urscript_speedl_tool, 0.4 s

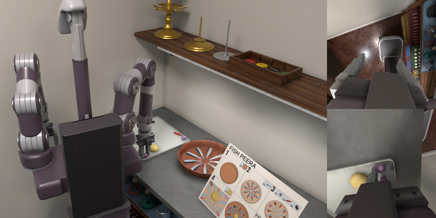R -71 1094 1477, 0 100 -1, -83 -1 -56, 27. L -552 982 1363, 0 100 -1, 98 0 20, 94. Base. Camera 1118, 1 48 88, 100 -3 0

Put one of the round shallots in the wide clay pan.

speedl(in_tool([0.002, -0.001, -0.012, 0.00, 0.00, 0.00]), a=5) # right
rq_move(189) # right
speedl(in_tool([0.000, 0.000, 0.000, 0.00, 0.00, 0.00]), a=5) # left
rq_move(0) # left
set_base([0.000, 0.000, 0.000])
